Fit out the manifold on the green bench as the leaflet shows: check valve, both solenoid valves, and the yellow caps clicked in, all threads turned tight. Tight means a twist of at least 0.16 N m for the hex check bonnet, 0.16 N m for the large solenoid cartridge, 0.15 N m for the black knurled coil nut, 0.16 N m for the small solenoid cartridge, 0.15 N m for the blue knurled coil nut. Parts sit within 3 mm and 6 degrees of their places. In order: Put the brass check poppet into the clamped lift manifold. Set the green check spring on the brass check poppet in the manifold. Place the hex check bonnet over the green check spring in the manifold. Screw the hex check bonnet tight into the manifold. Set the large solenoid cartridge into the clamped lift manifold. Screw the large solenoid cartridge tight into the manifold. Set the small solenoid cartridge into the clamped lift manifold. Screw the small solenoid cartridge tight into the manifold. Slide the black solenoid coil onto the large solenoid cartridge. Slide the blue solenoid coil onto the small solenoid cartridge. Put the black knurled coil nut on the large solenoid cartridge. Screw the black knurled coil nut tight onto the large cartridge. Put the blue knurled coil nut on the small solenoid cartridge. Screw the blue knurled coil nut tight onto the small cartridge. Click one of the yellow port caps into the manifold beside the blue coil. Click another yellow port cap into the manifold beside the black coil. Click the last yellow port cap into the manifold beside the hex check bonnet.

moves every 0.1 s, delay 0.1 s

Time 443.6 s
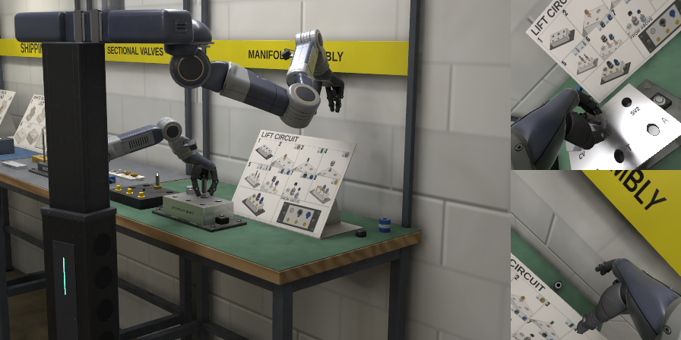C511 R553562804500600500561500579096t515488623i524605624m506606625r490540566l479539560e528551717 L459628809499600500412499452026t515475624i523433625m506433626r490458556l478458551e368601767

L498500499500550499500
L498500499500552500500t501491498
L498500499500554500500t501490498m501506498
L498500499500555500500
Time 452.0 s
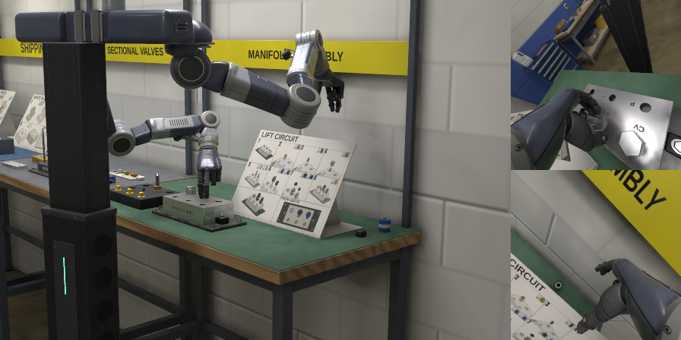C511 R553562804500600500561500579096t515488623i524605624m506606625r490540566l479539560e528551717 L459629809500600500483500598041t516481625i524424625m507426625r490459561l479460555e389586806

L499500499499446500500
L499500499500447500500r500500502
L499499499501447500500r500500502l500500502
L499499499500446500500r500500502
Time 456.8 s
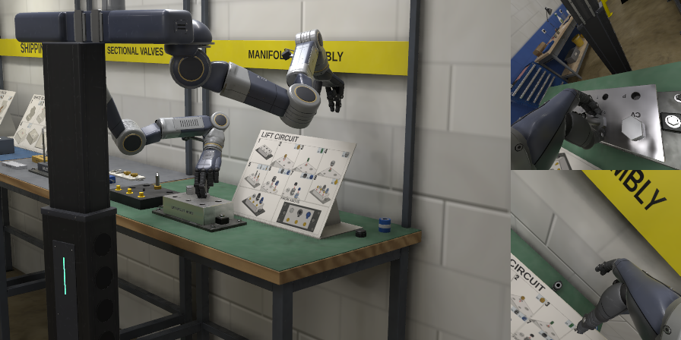C511 R554562804500600500561500579096t515488623i524605624m506606625r490540566l479539560e528551717 L459629810500600500531500595026t515474624i524432625m506433625r490457558l479459553e401582804

L499499500500533500500t499487497i499506499m500505499l500499499e516474517
L499499499500519501500t499495499i500502499m500502499l501500500
L499499499500504500500t500501500i500499500m500499500r500500501l500500501
L498499499499489500500t500502500i500498500m500498500
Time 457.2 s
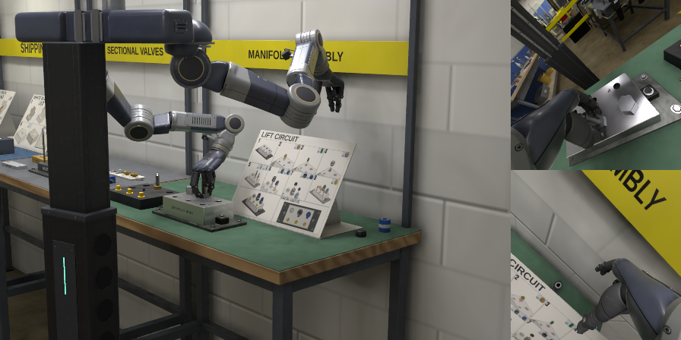C511 R554562804500600500561500579096t515488623i524605624m506606625r490540566l479539560e528551716 L459629810500600500571500570026t516474624i524432625m506433625r490458557l478458551e407573811

L498499499499477500500t500503500i499497500m500497500
L498499499500465500500t500504500i499496500m500496500
L498500500500456500500t500506500i500495500m500494500r500500502l501501502
L498500500500451500500r500500503l501501504e466524494
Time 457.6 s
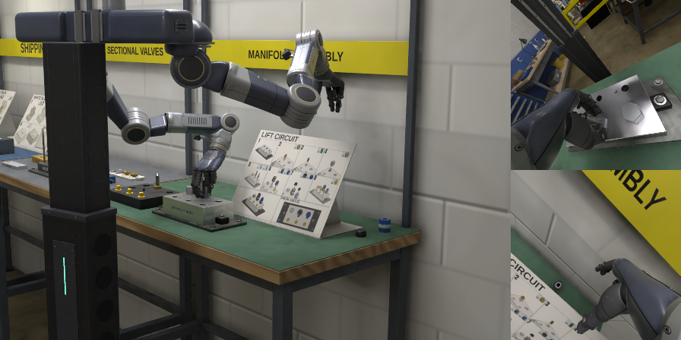C511 R554562804500600500561500579096t515488623i524605624m506606625r490540566l479539560e528551717 L459629809500600500546500589033t516477624i523429625m506430625r490458558l478459552e402577810

L498499499500450500500t499503500r500502506l500500503
L498499499500449500500i500499500l500501504
L498499499500449500500l501502503
L498499499500450500500r500500502l501501503
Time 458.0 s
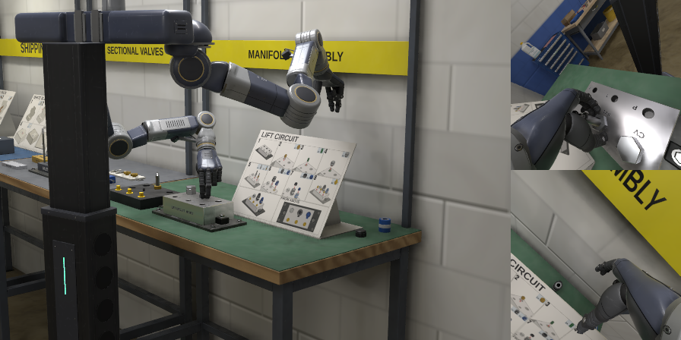C511 R553562804500600500561500579096t515488623i524605624m506606625r490540566l479539560e528551717 L459629809500600500472500596042t515482624i524425625m506425625r490459563l478460556e387588804

L499500499500450500500r500500502
L499500499500450500500l500500501
L499500499500450500500
L499500500500450500500
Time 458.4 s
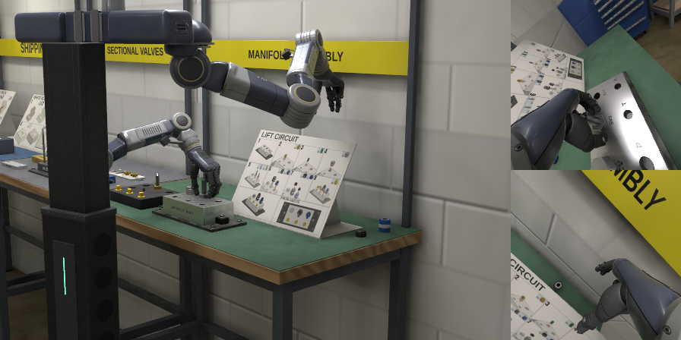C511 R553562804500600500562500579096t515488623i524605624m506606625r490540566l479539560e528551717 L459629809500600500413500550042t515482624i524425625m506425625r490460566l479461559e375598787

L499500499500450500500
L499500499501451500500
L500500499501453500500
L500500498500455500500
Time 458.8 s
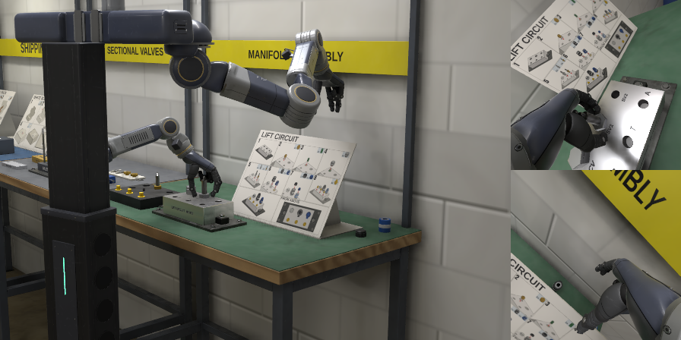C511 R553562804500600500561500579096t515488623i524605624m506606625r490540566l479539560e528551717 L459629809500600499403500477042t515482624i524425625m506425625r490460566l479461560e368601770

L500500499500455501500
L500500499500453501500
L500500500501451501500
L500500500501450501500
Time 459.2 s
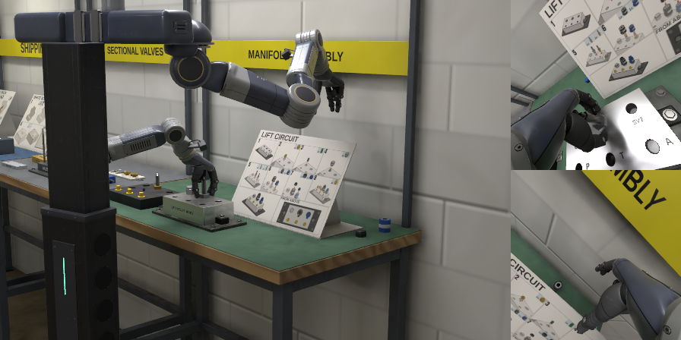C511 R553562804500600500561500579096t515488623i524605624m506606625r490540566l479539560e528551717 L459629809500600499441499420042t515482624i524425625m506425625r490460566l479461560e369601771

L500500500500450500500
L499500499500453501500t500495500i500505500m500505500
L499499499500460501500
L499498499500471501500t500495500i500505500m500505500
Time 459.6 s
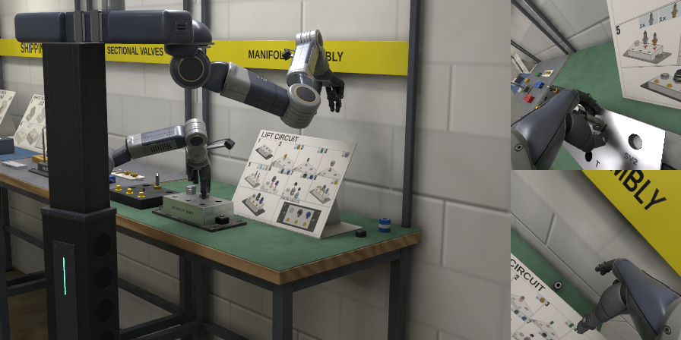C511 R554562804500600500561500579096t515488623i524605624m506606625r490540566l479539560e528551717 L459629809501600500510500400040t515481624i524426625m506426625r490460566l479461560e385598781

L498499499499486501500t500496500i500505500m500505500
Lt500496500
Lt500499500i500501500m500501500
Lt500495499i499502499m500502499r500500499l500500499
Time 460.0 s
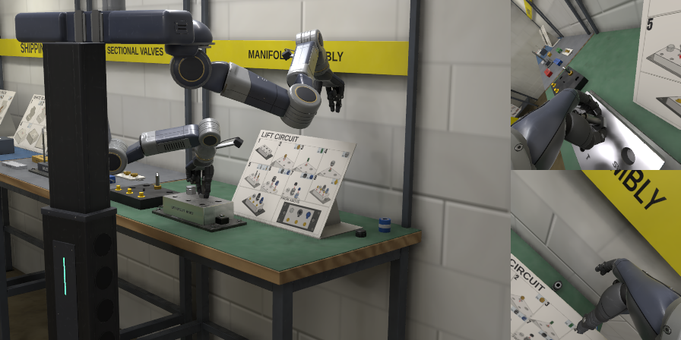C511 R554562804500600500561500579096t515488623i524605624m506606625r490540566l479539560e528551717 L459629809501600500536500407029t515476624i524431626m506432626r490460566l479461560e392596783

L499500499500505500500t501487496i499506498m500506497r500500497l500500498
L499500499500516500500t502476493i498512497m499511496l501500497
L498500499500530500500t502472490i498515496m499514495r500500497l501499497
L498500499500543500500m499513495r500500497
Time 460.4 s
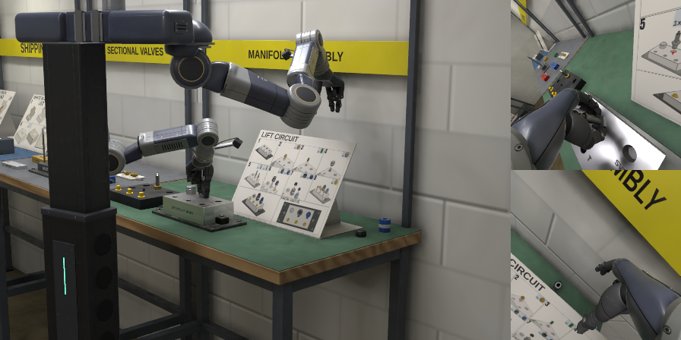C511 R554562804500600500561500579096t515488623i524605624m506606625r490540566l479539560e528551717 L459629809500600500525499403026t516473624i523432625m506433625r490460564l479461558e389597783

L498499499500550500500t501472490i498516496m500515495r500500497l501499498
L498499499500551499500r500500497l500500498
L498500500501550499500m500515494r500500497l500500498
L498500500501548499500t500474490i499514495m500514494l500500498
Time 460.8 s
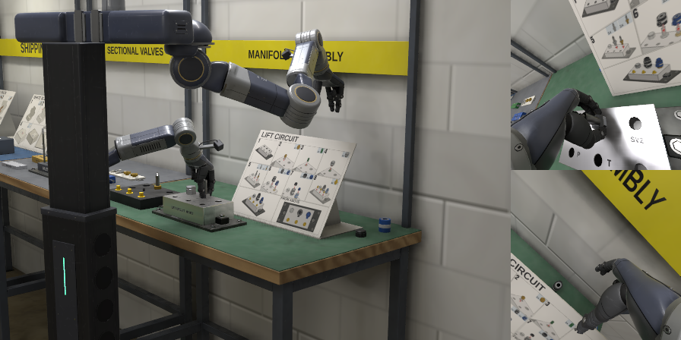C511 R553562804500600500561500579096t515488623i524605624m506606625r490540566l479539560e528551717 L459629809499600499457499410024t517472624i523433625m506434625r490460560l479460555e373601775

L498500500500546499500t499477492i499512496m500512495r500499498l500499498
L498500500500546499500t499479493i499511497m500511496r500499498l500499498
L498500500500547499500t498480494i498509498m500510496
L498500500500549500500t498481494r499499499l500499499
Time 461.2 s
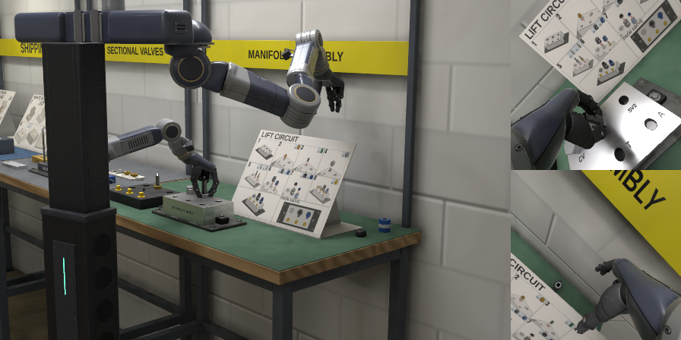C511 R554562804500600500562500579096t515488623i524605624m506606625r490540566l479539560e528551717 L459629809499600500409499459023t516472624i524434625m506434625r490459558l479459552e367601769

L498500500500551500500t498482494e514495536
L498500501499553499500i499508497r499499499
L498500501499555500500m501509497r500498499
L499500501500555500500t499479494i498509497m500511496
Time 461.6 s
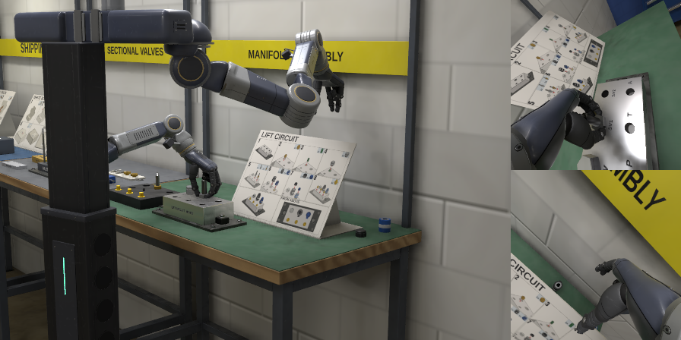C511 R553562804500600500561500579096t515488623i524605624m506606625r490540566l479539560e528551717 L459629809500600500406500534024t515473624i524434625m505434625r490458556l478458551e373599782

L499499500500555500500t500476492i498511497m500512495
L499499500499550500500t499474491i498512497m500513495
L499499500499541500500t496474491
L498499499500530500500t493476491i498512496
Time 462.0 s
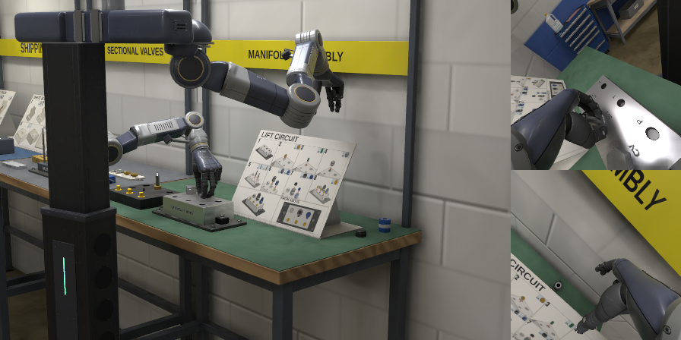C511 R553562804500600500561500579096t515488623i524605624m506606625r490540566l479539560e528551717 L459629809500600500458500591022t521472624i524434625m505435625r490457556l478458551e384590802

L498499499500520500500t490477492m501511496
L498499499500512500500t489479492i498512496m501510496
Lt486480493i499511497m501509496
Lt485480493i499510498
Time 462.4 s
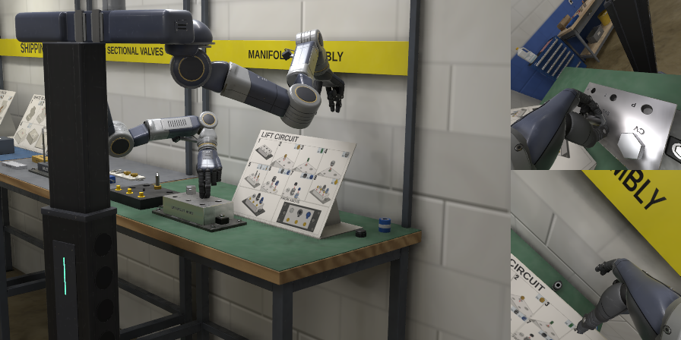C511 R554562804500600500561500579096t515488623i524605624m506606625r490540566l479539560e528551716 L459629809501600500489500599022t524472624i523434625m505435625r490457556l478458551e390585807

Lt485481493m501508497
Li499509497
Lt485483494m501508497
Li500508497
hold
Lt485482494
L498499499t485481493m501509496
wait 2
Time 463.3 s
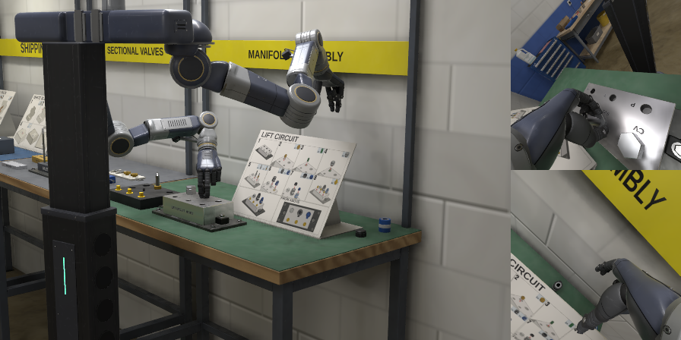C511 R554562804500600500561500579096t515488623i524605624m506606625r490540566l479539560e528551717 L459629809501600500489500599022t522472624i525435625m505434625r490457556l478458551e390585807

Lt494491497i499504499m501505498
Lt501500500i500500501m500501500
L498499500t500502500i500498500m500499500
Lt499503500i500497500m500497500
Lt498504500i500496499m500496500
Lt497505500i500495500m500494500r500501502l500501501
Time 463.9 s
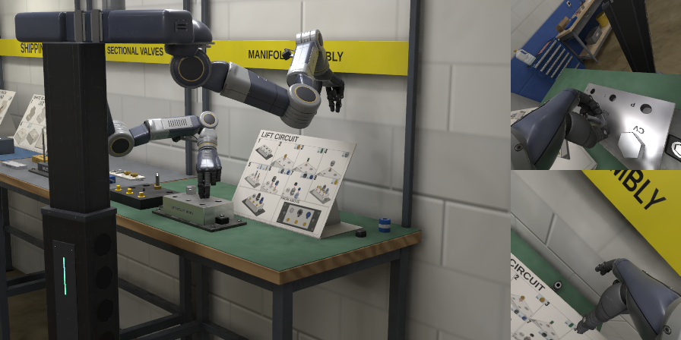C511 R554562804500600500562500579096t515488623i524605624m506606625r490540566l479539560e528551717 L459629809501600500490500599026t524474624i524433625m505433625r490457556l478458551e390585807

Lt495504500m501495500r500500504l500500503
Lt494503500r500501504l500501503
R500499496t500508501i500489501m500492500 Li499499500m501499500r500503504l501502506
R502499490t500512501i500485501m500488500 Lt497501500r500503504
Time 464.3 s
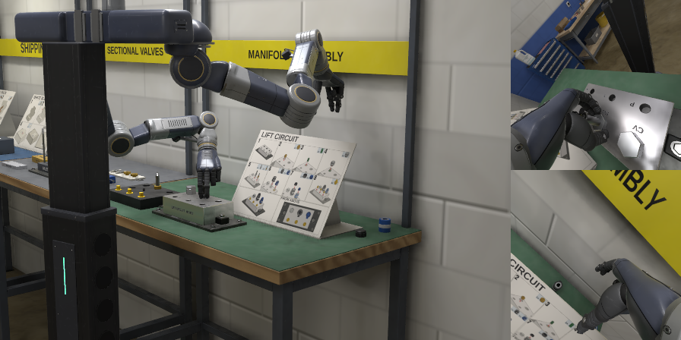C511 R553562804500600500561500579096t515488623i524605624m506606625r490540566l479539560e528551717 L459629809500600500490500600036t519479624i524428625m506427625r490457559l478459554e390585807

R506499477t500512501i500487500m500488500 L498495499i499499500r500502504
R511499461t500512500i500489500m500488500 L498487499r500500502l500500502
R515500449t500513500i500488500m500488500 L499474499500500500500t499500500r500500502
R517500445t500513500i500494500m500488500e494507463 L499460499r500500502
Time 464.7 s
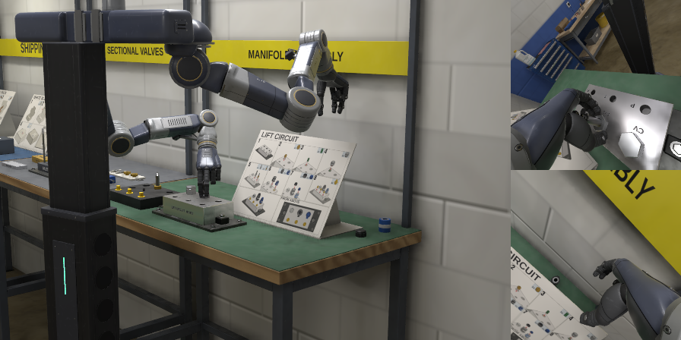C511 R557562795500600500562500579074t515502624i524589625m506592625r490540566l479539560e527553709 L458627809500600500490500600038t516480624i523427625m506427625r490460564l479461558e390585808

R518504445t500505500i500495500m500495500 L498457500e503487516
R518509445t500504500m500495500 L496464503500498500500e499485519
R517513446i500497500m500498500 L490477513500491500500t500498500m500501500e487489518
R516514446t500512499i499493499m500494499r500500497l500501498 L480490527499481500500t500493499i500502500m500503499r500499499l501500499e470495517
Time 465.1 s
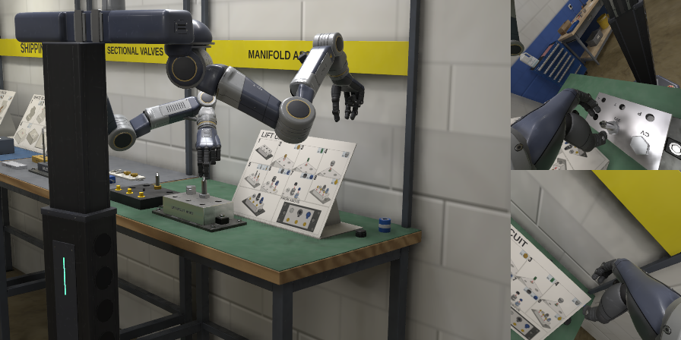C511 R566564770500600501562500579054t515512624i524580625m506582625r490540566l479539560e523558692 L458610810500600501489499599038t515480624i523427625m506427625r490460566l478461559e390581813

R516515446499501500500t500502500i500498500m500498500r500500499l500500499 L471498540499472500500t500498500i500500501m500501500r500499500l501500500e459501511
R517515446t500499500i500501500m501500500r500500501 L465500547499467500500t500494499i500503500m500503499r500499499l500500499e459507501
R517515446m500502500l500500501 L463500549500465500500t500503501i501500500m500499501r500500501l500500501
R517515447m500501500r500500501 L464500550500464500500
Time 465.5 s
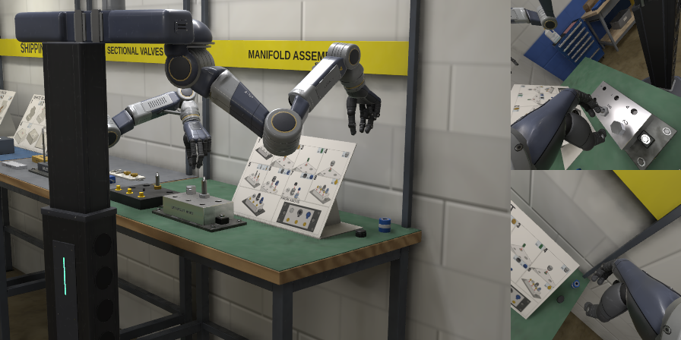C511 R574571747500600500562500578046t515517624i524577625m506578625r490540565l478539559e515564680 L447608826500600500453500588032t515475624i523428625m506429625r490460565l479461559e375581817

R514512456 L465500550500464500500
R509508472 L464500551500464501500t500502500i500499500
R504503486 L464503551500464501500
R500500495 L464508551501464500500
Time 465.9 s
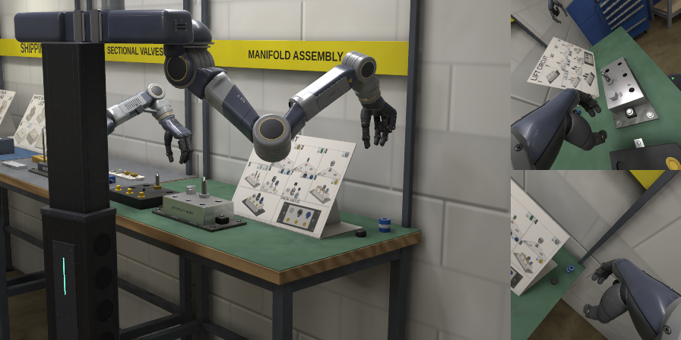C511 R580577728500600500562500578049t515515624i524579625m506579625r490540566l478539560e510566674 L432608848500600499413500550035t515478624i524428625m506428626r490460566l479461560e363585813

Rl501500500 L464516551501465500500
R498499500500500500500 L464524549501465500500
L470524540501471500500
L480518526501481500500e494501497
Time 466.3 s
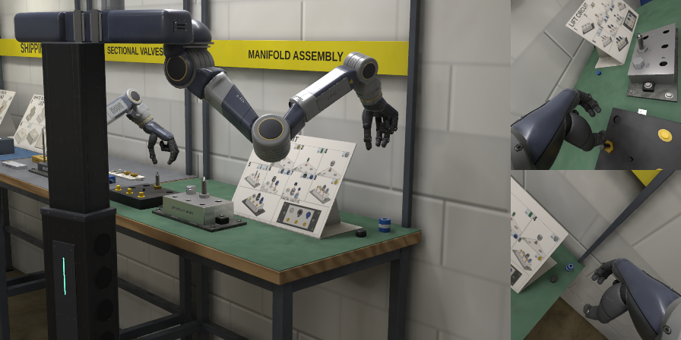C511 R581577727500600500562500578049t515515624i524579625m506579625r490540566l479539560e509566674 L416614870501600499400500498036t515479624i524428625m506428626r490460566l479461560e358587808

L490510514501490501500
hold
hold
L500500499500500500500
